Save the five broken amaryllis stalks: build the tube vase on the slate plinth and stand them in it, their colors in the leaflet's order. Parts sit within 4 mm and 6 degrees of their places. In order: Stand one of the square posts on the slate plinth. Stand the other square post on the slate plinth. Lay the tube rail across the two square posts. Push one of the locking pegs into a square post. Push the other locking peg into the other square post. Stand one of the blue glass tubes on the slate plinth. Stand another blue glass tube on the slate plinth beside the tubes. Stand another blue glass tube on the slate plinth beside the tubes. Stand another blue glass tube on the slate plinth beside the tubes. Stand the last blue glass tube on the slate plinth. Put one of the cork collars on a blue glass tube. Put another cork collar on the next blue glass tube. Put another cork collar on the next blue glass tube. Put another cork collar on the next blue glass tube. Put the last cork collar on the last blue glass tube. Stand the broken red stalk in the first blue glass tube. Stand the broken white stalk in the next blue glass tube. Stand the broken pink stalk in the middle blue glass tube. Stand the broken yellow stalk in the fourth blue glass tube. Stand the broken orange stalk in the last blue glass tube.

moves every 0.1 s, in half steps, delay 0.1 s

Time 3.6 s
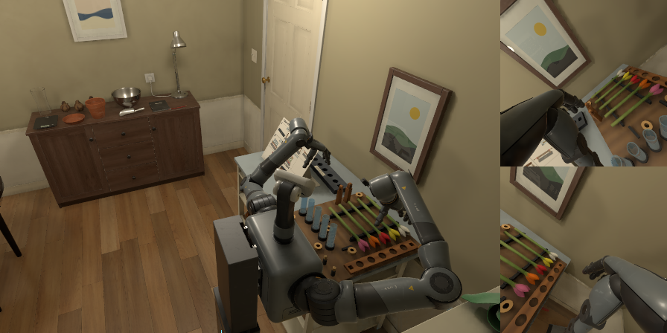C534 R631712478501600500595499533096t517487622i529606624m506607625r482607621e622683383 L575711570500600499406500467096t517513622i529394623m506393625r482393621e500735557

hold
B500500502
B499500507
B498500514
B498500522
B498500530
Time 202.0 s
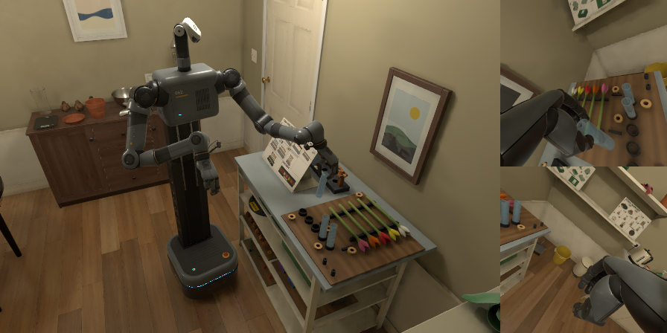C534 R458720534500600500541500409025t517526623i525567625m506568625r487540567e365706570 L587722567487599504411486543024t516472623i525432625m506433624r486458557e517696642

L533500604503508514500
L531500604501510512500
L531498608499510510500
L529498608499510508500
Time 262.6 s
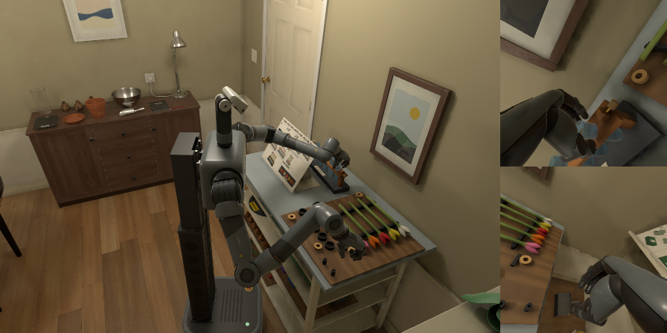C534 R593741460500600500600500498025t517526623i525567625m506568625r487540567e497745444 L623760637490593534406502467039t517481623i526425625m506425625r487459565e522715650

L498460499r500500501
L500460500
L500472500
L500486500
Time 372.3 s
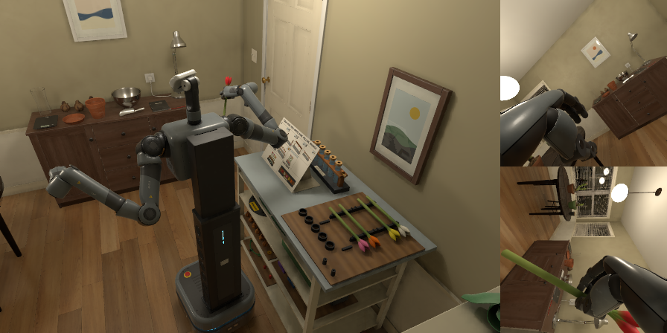C534 R464701745475558578404477486008t517535623i525560624m506560624r486542556e537723651 L292722547471582549543557430045t517484623i526423624m506423624r487459567e391737509

R505496491 B442503458
B438503452
B438503451
B440503453
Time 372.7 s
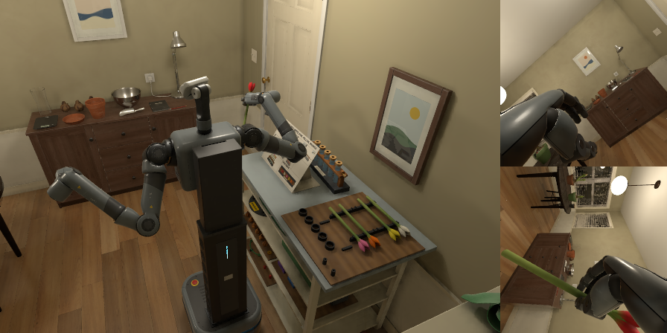C534 R500700716485557581403476499008t517535623i525560624m506560624r486542556e558724616 L301721545477582553533557425045t517484623i526423624m506423624r487459567e394737495

B445503456
B454502464
B465501474
B478501485
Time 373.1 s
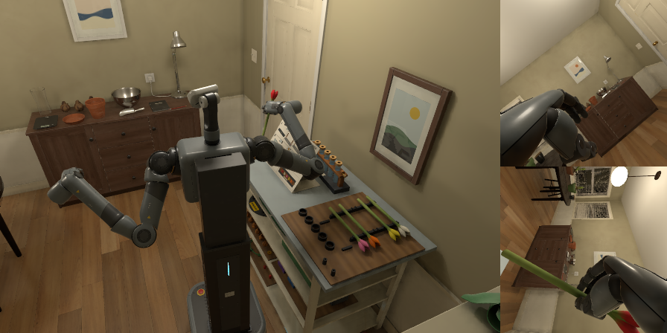C534 R529700687496557582404476512008t517535623i525560624m506560624r486542556e573724579 L309721543484582556523558422045t517484623i526423624m506423624r487459567e395737481

R493504512 L495502506 B491501495
R495504511
hold
hold
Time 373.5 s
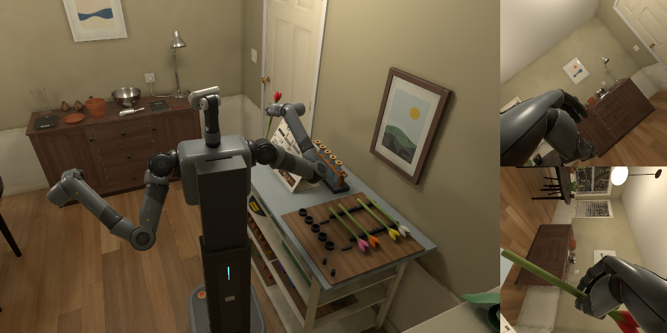C534 R530700684497557582404476513008t517535623i525560624m506560624r486542556e576724571 L310721542485582555522557421045t517484623i526423624m506423624r487459567e395737477

hold
hold
hold
hold
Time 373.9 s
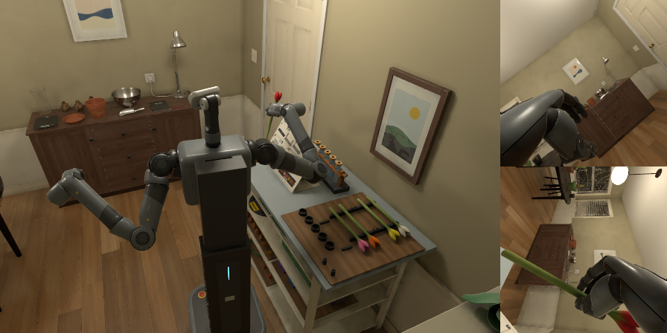C534 R531700683497557582404476513008t517535623i525560624m506560624r486542556e576724571 L310721542485582556521558421045t517484623i526423624m506423624r487459567e395737478

hold
hold
B500500500 E499500
E487500
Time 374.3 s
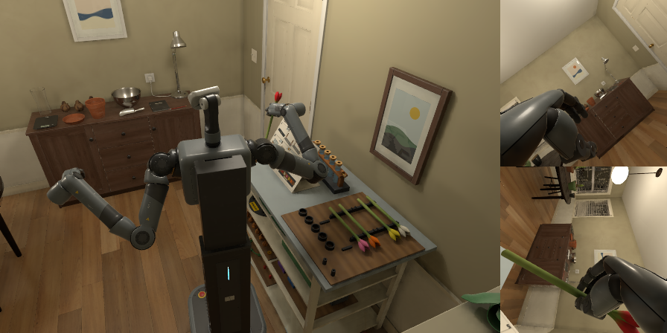C534 R531700684498557582404476514008t517535623i525560624m506560624r486542556e576724570 L310721543485582556521557421045t517484623i526423624m506423624r487459567e395737478

E463500
E433500
E402499
E375499
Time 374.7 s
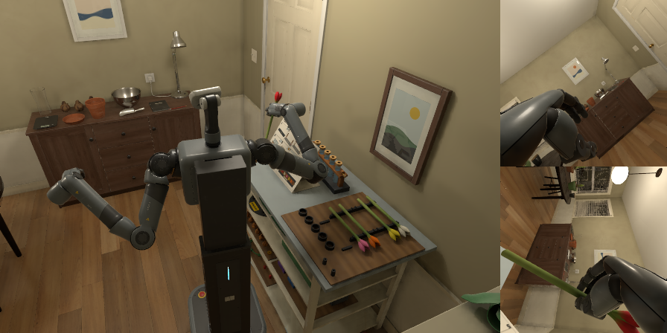C534 R531700684498557582404476514008t517535623i525560624m506560624r486542556e576724570 L310721543485582556521557421045t517484623i526423624m506423624r487459567e395737478

E355499
E342500
E337500
E341500
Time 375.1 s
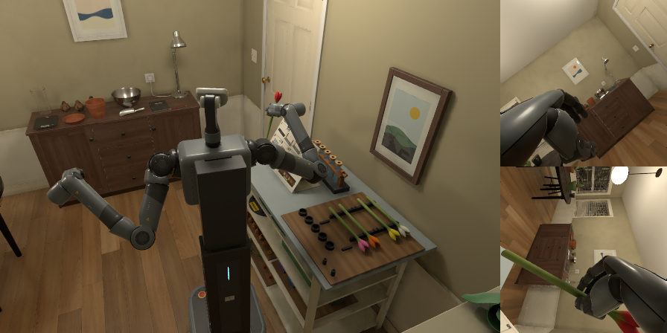C534 R531700684498557582404476514008t517535623i525560624m506560624r486542556e576724570 L310721543485582556521557421045t517484623i526423624m506423624r487459567e395737478

E353500
E374500
E401500
E433500
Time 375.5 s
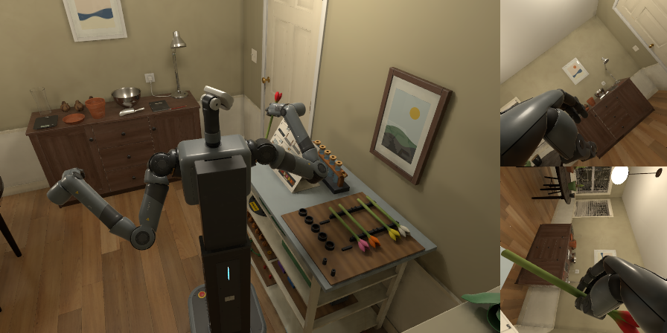C534 R531700684498557582404476514008t517535623i525560624m506560624r486542556e576724571 L310721542485582556521557421045t517484623i526423624m506423624r487459567e395737478

hold
hold
hold
hold
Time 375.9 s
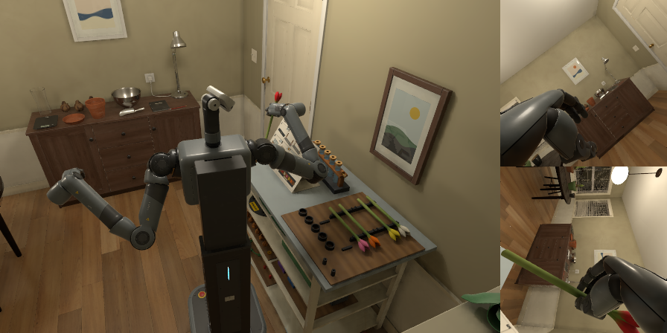C534 R531700684498557582404476514008t517535623i525560624m506560624r486542556e576724571 L310721543485582556521557421045t517484623i526423624m506423624r487459567e395737478

hold
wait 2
Re509486494
Re524458480
R501500498e533434474
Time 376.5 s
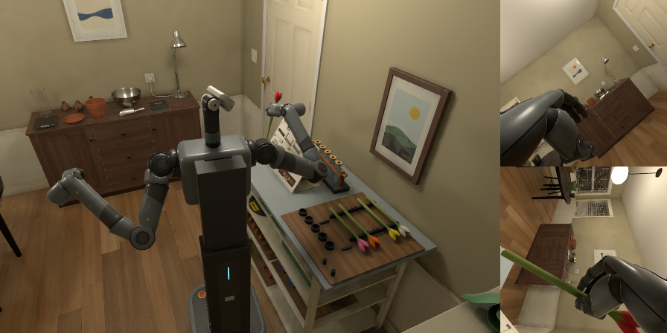C534 R531700684498557582404476514008t517535623i525560624m506560624r486542556e577723570 L310721543485582556521557421045t517484623i526423624m506423624r487459567e395737478

Re533426470
R501500498e528426473
Re523426474
R500500500e516428480
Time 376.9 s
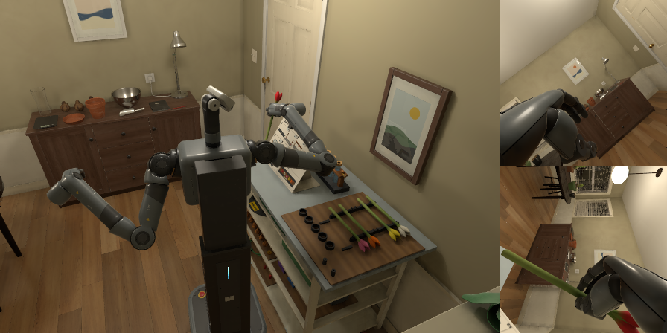C534 R531700683497557582404476513008t517535623i525560624m506560624r486542556e584708564 L310721542485582556521557421045t517484623i526423624m506423624r487459567e395737478

Re513430482
hold
Re501484498
hold
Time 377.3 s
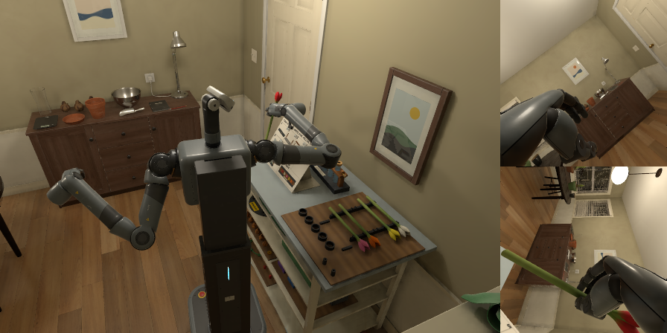C534 R531700683497557582404476513008t517535623i525560624m506560624r486542556e586694561 L310721542485582556521557421045t517484623i526423624m506423624r487459567e395737478

hold
hold
R500476500
R500450500
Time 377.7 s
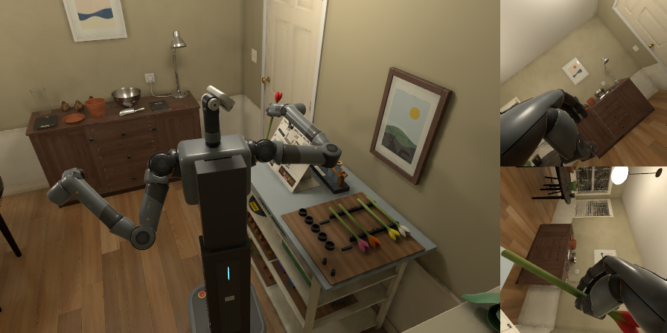C534 R531700684497557582404476513008t517535623i525560624m506560624r486542556e586694561 L310721543485582556521557421045t517484623i526423624m506423624r487459567e395737478

R500424500e500480517
R506412502e501476520
R535422505505498496500e500490514
R571444510512496494500
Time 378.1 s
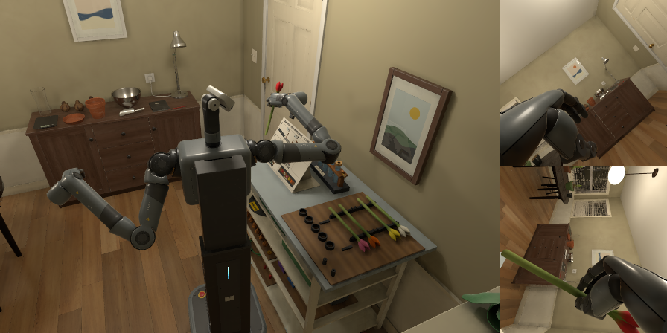C534 R533683684497556582404477513008t517535623i525560624m506560624r486542556e586691564 L310721542485582556521557421045t517484623i526423624m506423624r487459567e395737478

R597470514516494491500
R608492517517492490500
R611500516518492488500e496532509
R609502515520494489500e496522512
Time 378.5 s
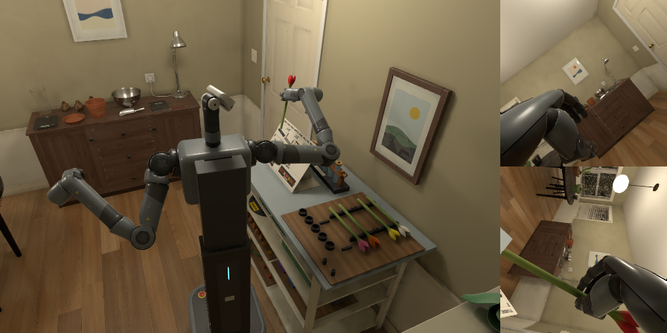C534 R554678687497547588402482506008t517535623i525560624m506560624r486542556e586696566 L310721542485582556521557421045t517484623i526423624m506423624r487459567e395737478

R609500515520494489500e496514519
R609500515518494488500e495508528
R611502516518494488500e495500535
R610506518517494490500e494492540
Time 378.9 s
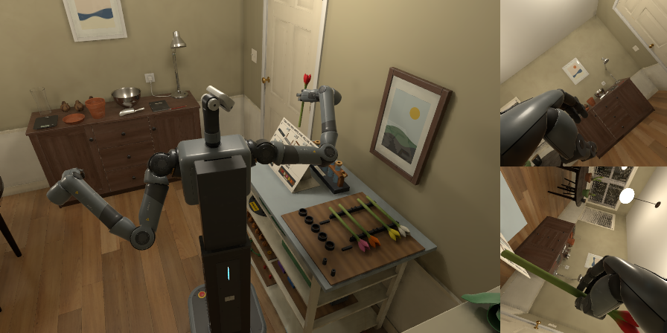C534 R578677690496534594401490499008t516535623i525560624m506560624r486542556e585700570 L310721542485582556521557421045t517484623i526423624m506423624r487459567e395737478

R608514517517494490500e492488546
R602528515517496490500e492484546
R578556510513498492500
R551584507509498494500
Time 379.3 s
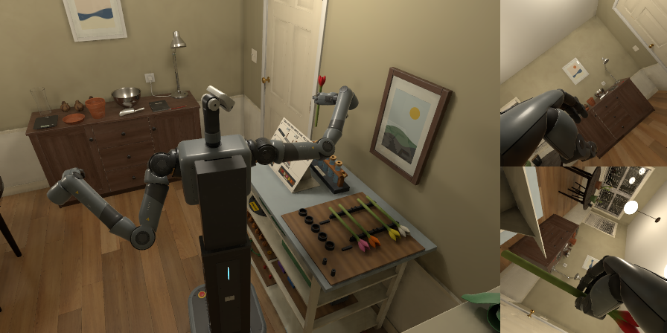C534 R600682694493522597400498494008t516535623i525560624m506560624r486542556e583697580 L310721543485582556521557421045t517484623i526423624m506423624r487459567e395737478

R524596504
R506594502
R500572500e495530489
R499548497e498516492
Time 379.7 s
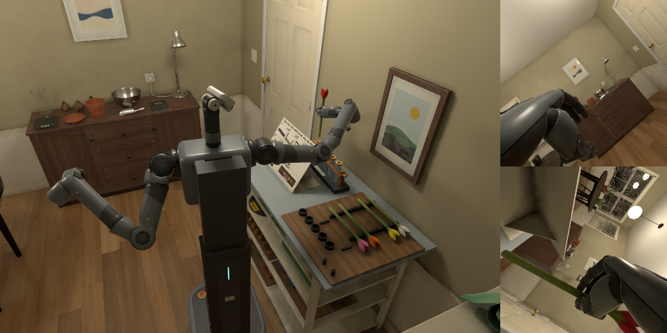C534 R604702695493520598400499493008t517535623i525560624m506560624r486542556e581705582 L310721543485582556521557421045t517484623i526423624m506423624r487459567e395737478

R499524497
hold
hold
hold
hold
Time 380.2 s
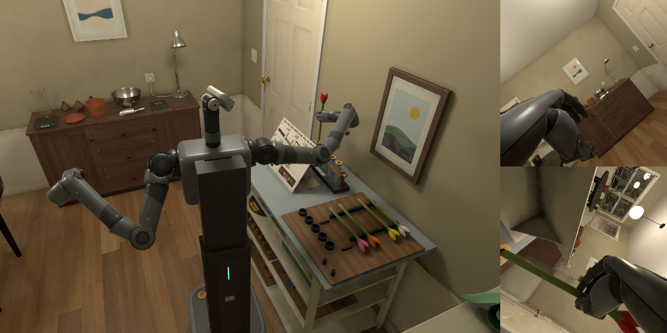C534 R605707695493520598400500493008t516535623i525560624m506560624r486542556e580707581 L310721543485582556521557421045t517484623i526423624m506423624r487459567e395737478

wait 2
R500508507
R499514512501500503500
R499512509
hold
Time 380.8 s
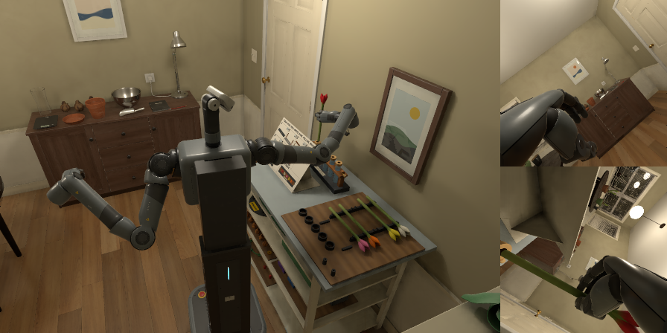C534 R604708696493520598400499493008t516535623i525560624m506560624r486542556e580707583 L310721542485582556521557421045t517484623i526423624m506423624r487459567e395737478

R500504500
R499506502
R498508503
R498508503
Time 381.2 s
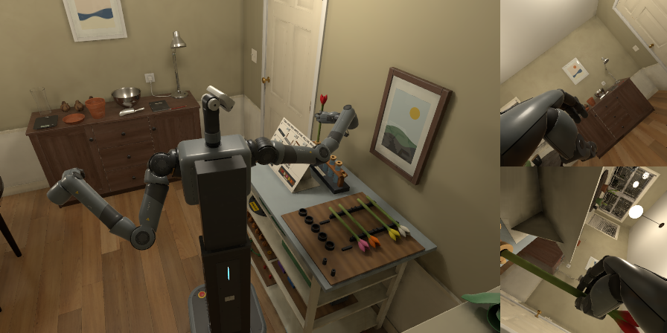C534 R604709696493520598400498493008t516535623i525560624m506560624r486542556e580708583 L310721542485582556521557421045t517484623i526423624m506423624r487459567e395737478

R499508502
R498506499
R499506497
R501506498
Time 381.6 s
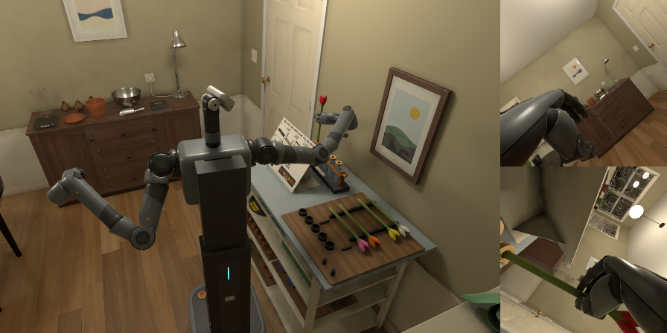C534 R604711697493520598400498493008t516535623i525560624m506560624r486542556e579709584 L310721543485582556521557421045t517484623i526423624m506423624r487459567e395737478

hold
hold
hold
hold
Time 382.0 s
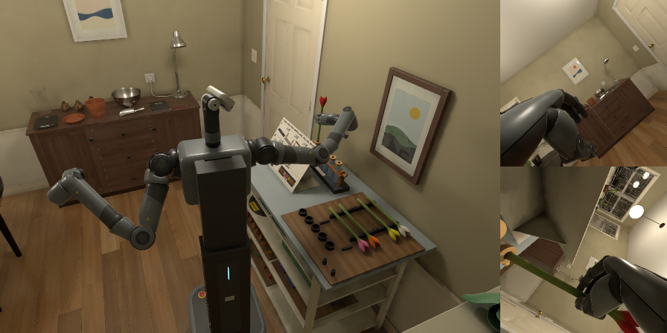C534 R604712697493520598400498493008t516535623i525560624m506560624r486542556e579709584 L310721543485582556521557421045t517484623i526423624m506423624r487459567e395737478

hold
hold
R498500499
Rt503514495i499491497m500494498
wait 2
R500516500
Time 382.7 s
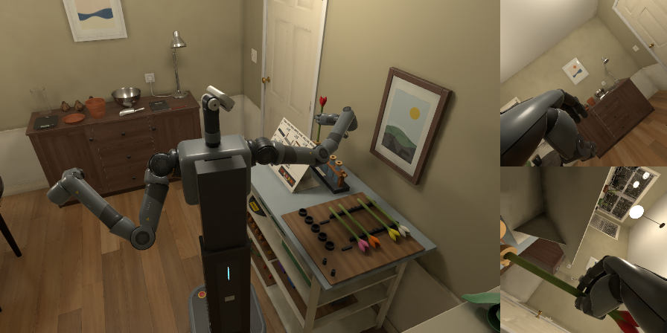C534 R604712696493520598400498493008t517535623i525560624m506560624r486542556e579709583 L310721543485582556521557421045t517484623i526423624m506423624r487459567e395737478

R500536500
R500552500
R500556500
R500548500e495512504
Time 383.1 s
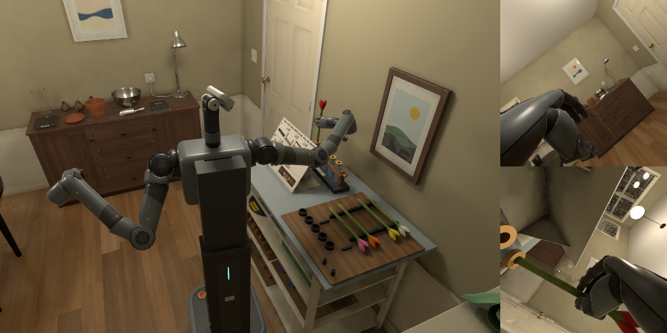C534 R604719696493520598400498493008t517535623i525560624m506560624r486542556e578712584 L310721542485582556521557421045t517484623i526423624m506423624r487459567e395737478

R500536500e496506502
R500516500e499502502
R500506500
hold
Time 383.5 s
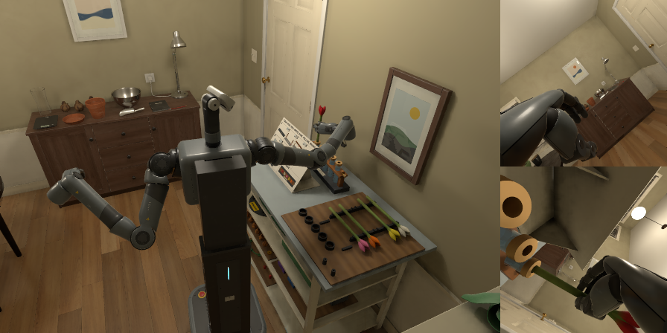C534 R604727697493520598400498493008t517535623i525560624m506560624r486542556e577714584 L310721543485582556521557421045t517484623i526423624m506423624r487459567e395737478

hold
hold
R497520501501500498500
R496542502501500496500
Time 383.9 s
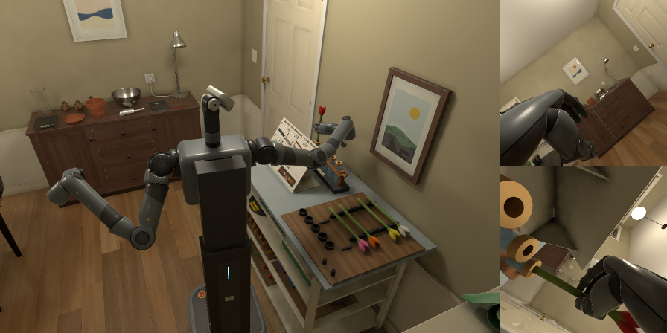C534 R604727697493520598400498493008t517535623i525560624m506560624r486542556e577714585 L310721543485582556521557421045t517484623i526423624m506423624r487459567e395737478

R498558503
R499562502
R500556500
R500546500
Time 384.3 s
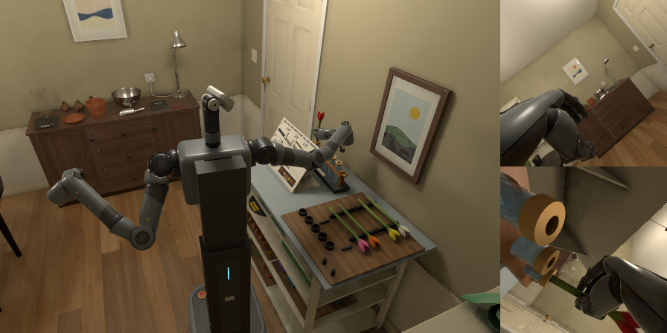C534 R604738697493520598400500493008t517535623i525560624m506560624r486542556e575717587 L310721543485582556521557421045t517484623i526423624m506423624r487459567e395737478

R500534500
R500526500498500499500
R500514500
hold
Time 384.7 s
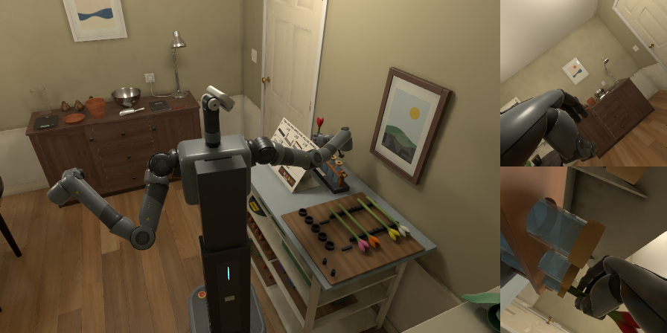C534 R604746697493520598400501493008t517535623i525560624m506560624r486542556e573718590 L310721543485582556521557421045t517484623i526423624m506423624r487459567e395737478

hold
hold
hold
hold
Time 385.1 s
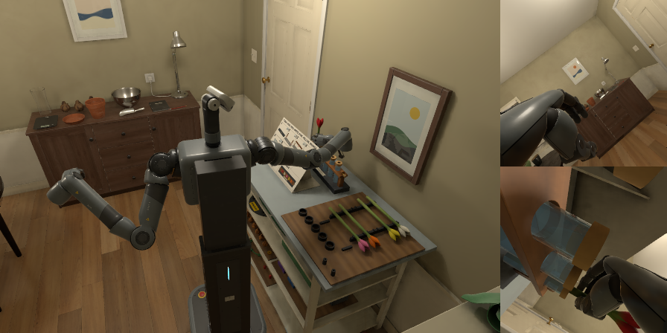C534 R604747697493520598400501493008t517535623i525560624m506560624r486542556e573718590 L310721542485582556521557421045t517484623i526423624m506423624r487459567e395737478

R502502501
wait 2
Rt501510497i500493498m500495498
Rt500503499i500498499m500498499
Rt500499500i500501500m500501500
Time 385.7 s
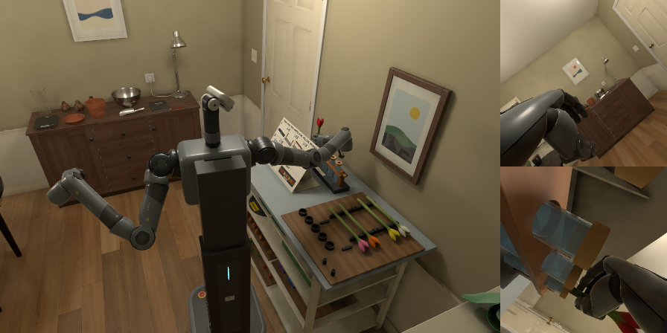C534 R604747697493520598400501493008t517535623i525560625m506560624r486542556e573718591 L310721542485582556521557421045t517484623i526423624m506423624r487459567e395737478

Rt500499500i500501500m500502500
Rt500499500i500502500m500502500
Rt501498500i500502500m500502500
Rt501494500i501506500m500505500r500499502
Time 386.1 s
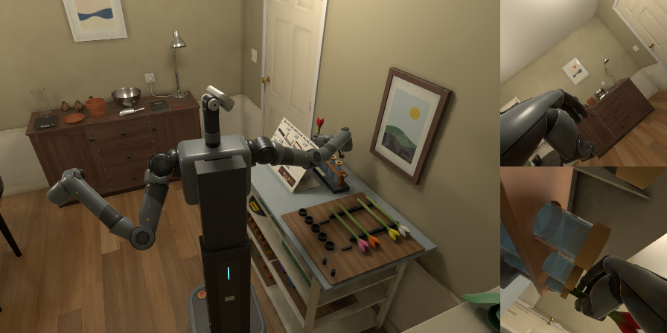C534 R604747697493521598400501493012t516533623i525562625m506562624r486542556e573718591 L310721542485582556521557421045t517484623i526423624m506423624r487459567e395737478

Rt500493500i501506500m500506500r500499505
Ri500504500r500499505
Rr500499506
Rr500499505
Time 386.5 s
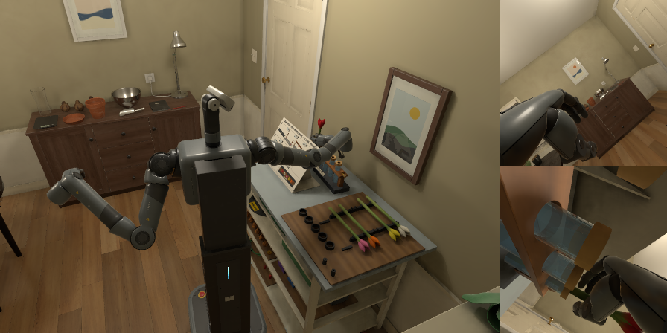C534 R604747697493521598400501493025t517526623i525568625m506568624r487541561e573718591 L310721543485582556521557421045t517484623i526423624m506423624r487459567e395737478

Rr500499504
R499500497r500500503
R502498477
R504498456r500500501e516516438
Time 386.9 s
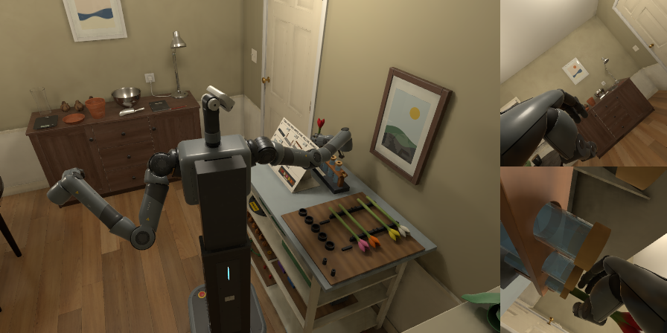C534 R604747697493520598400501493025t517526623i525568625m506568624r487540566e573718590 L310721543485582556521557421045t517484623i526423624m506423624r487459567e395737478

R504496449e517514434
R501494457e509512448
R500498476e503506471
hold
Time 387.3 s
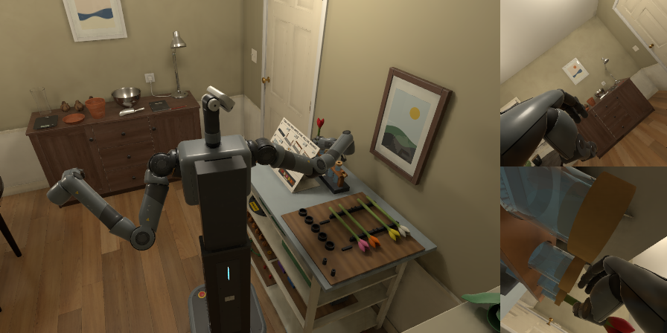C534 R605746687494521598400501493025t517526623i525568625m506568624r487540567e576722578 L310721542485582556521558421045t517484623i526423624m506423624r487459567e394737478

hold
hold
R502476497t500499500i500501500m500501500
R506452492498504503500
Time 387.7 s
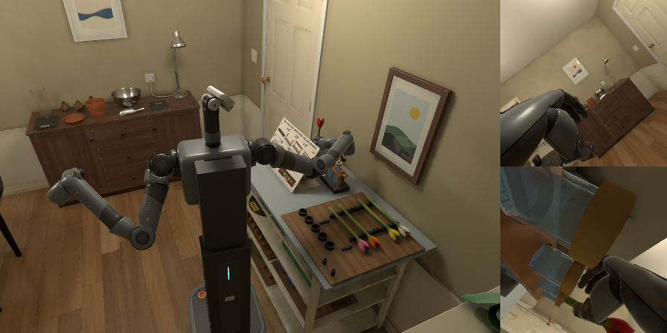C534 R605746687493521598400501493025t517526623i525568625m506568624r487540567e576722577 L310721543485582556521557421045t517484623i526423624m506423624r487459567e395737478

R518444481489512509500
R529452469480518515500
R536468462477520518500
R537486460477522518500
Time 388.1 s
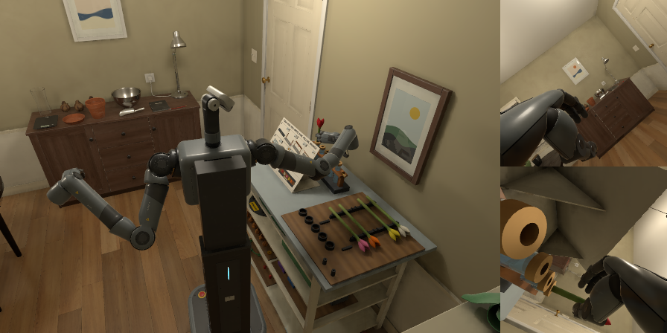C534 R610735682501530595400493503027t517525623i526569625m506569625r487540567e579719570 L310721542485582556521557421045t517484623i526423624m506423624r487459567e395737478

R539496461476522520500e510478458
R538496463476522520500e511474464
R537496460477524518500e511476464
R536496459479524520500e509478462
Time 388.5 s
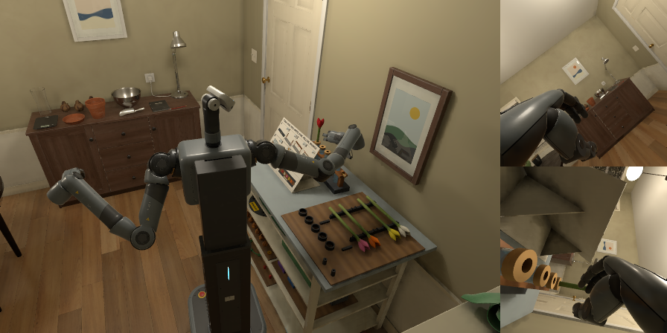C534 R618735673510547588405480522027t517525623i526569625m506569625r487540567e582714561 L310721543485582556521557421045t517484623i526423624m506423624r487459567e395737478

R538498456479524520500e507480466
R538498456481526521500e505478465
R538498456481526521500
R538498453482526519500
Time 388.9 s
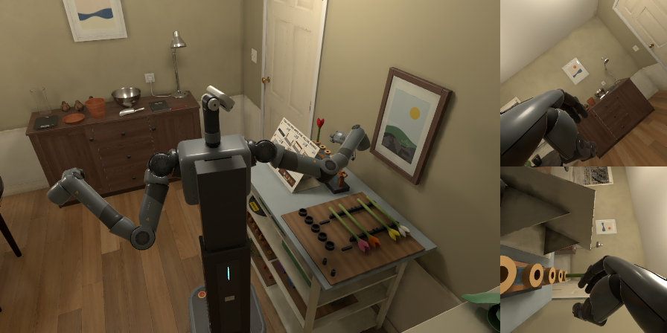C534 R627735663517562577415471543027t517525623i526569625m506569625r487540567e583709553 L310721542485582556521557421045t517484623i526423624m506423624r487459567e395737478

R536498452482526519500
R537498450484528520500
R537496450486530520500e500472461
R535498449486528520500e498480464
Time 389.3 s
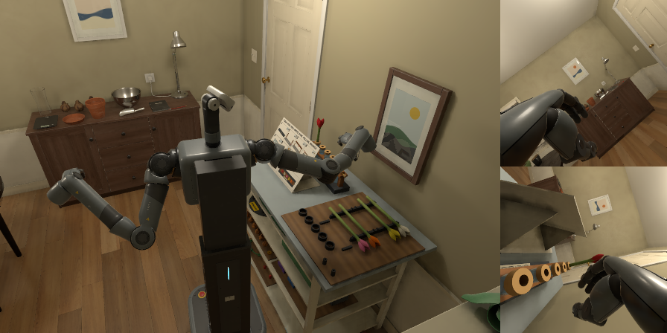C534 R635735652521574564430466563027t517525623i526569625m506569625r487540567e584704546 L310721543485582556521557421045t517484623i526423624m506423624r487459567e395737478

R534498448486528520500e493502471
R535500446486530520500e489516473
R534498448489530519500e487520474
R533498445489532519500e488520475
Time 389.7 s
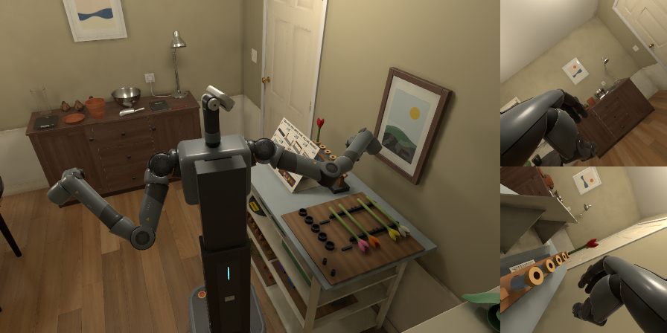C534 R643735640522583551451464579027t517525623i526569625m506569625r487540567e582703539 L310721542485582556521557421045t517484623i526423624m506423624r487459567e395737478

R534498444490532518500e487516474
R533498442492532519500e488512475
R531500441493532517500e486520478
R531500441493534517500e484526481
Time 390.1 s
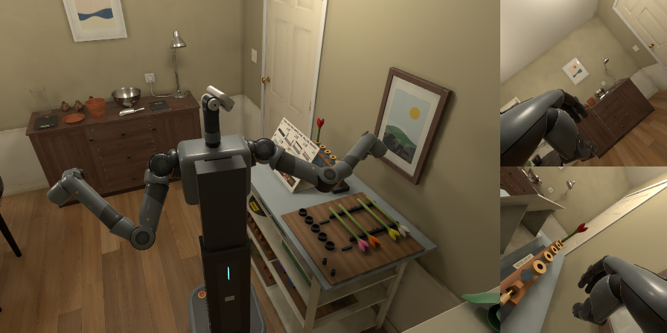C534 R650734628520589541477464590027t517525623i526569625m506569625r487540567e580707533 L310721542485582556521557421045t517484623i526423624m506423624r487459567e395737478

R531498441495534518500e485518480
R531498441496534517500e485518483
R531500438497534515500e486512478
R528500439497534515500e485514480
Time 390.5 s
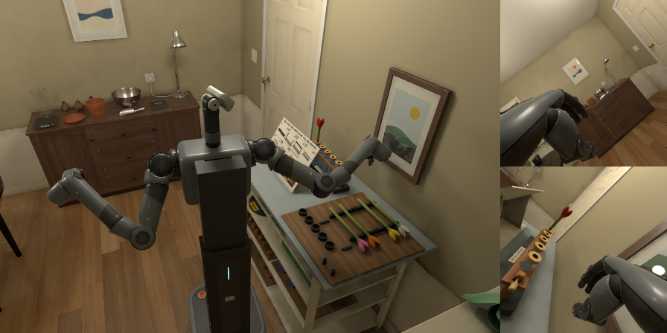C534 R657734614518593533506466594027t517525623i526569625m506569625r487540567e576712529 L310721543485582556521557421045t517484623i526423624m506423624r487459567e395737478

R527498436500534514500e484518481
R527498436500534514500e484512481
R527500433501536513500e483518486
R525500432501536513500e482520487
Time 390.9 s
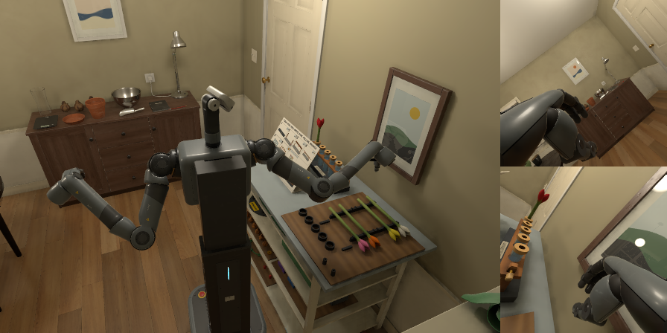C534 R663734600515595528533468589027t517525623i526569625m506569625r487540567e573715525 L310721542485582556521557421045t517484623i526423624m506423624r487459567e394737478

R522502433504536512500
R522500433505536511500
R522500433505536511500
R521498432505536511500e483512486
